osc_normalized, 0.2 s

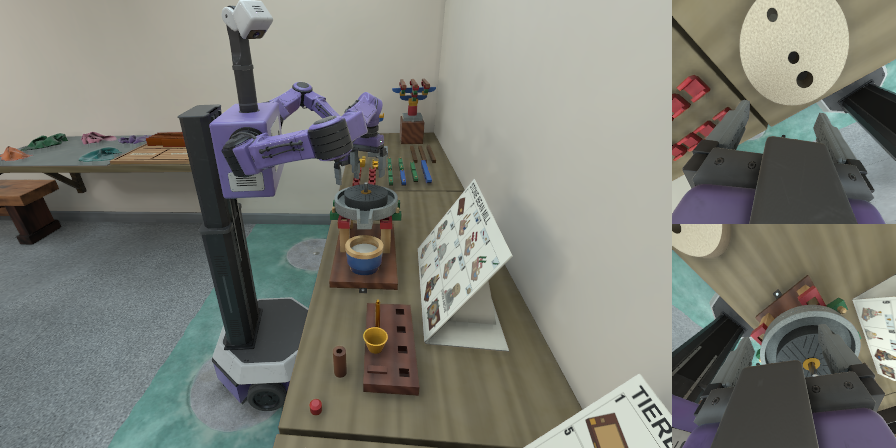R 451 -73 1016, 0 0 -100, 82 -57 0, 93. L 397 244 867, 2 -3 -100, -79 -62 0, 94. Base. Camera 325 -1219 1434, 1 88 -47, 100 -3 -4

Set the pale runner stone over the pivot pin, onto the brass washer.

[0.030, 0.143, -0.070, 0.006, 0.004, 0.221, -0.99, 0.001, 0.002, -0.019, 0.000, 0.000, 0.000, -1.00, 0.000, 0.000, 0.000]
